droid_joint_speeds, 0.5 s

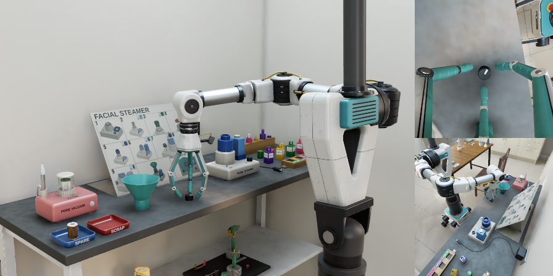R joints 96 15 -97 81 -87 84 111, 535 69 22, 0 0 -100, -72 70 0, 50, tips 0 -31 200, 27 15 200, -28 16 200. Torso joints 303. Camera -630 1039 533, 73 -65 -21, -67 -74 0

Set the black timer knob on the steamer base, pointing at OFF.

[-0.01, 0.00, 0.00, 0.00, -0.01, -0.01, 0.00, 0.83, 0.000, 0.019, 0.000, -0.015, -0.009, 0.000, 0.017, -0.008, 0.000, 0.000]
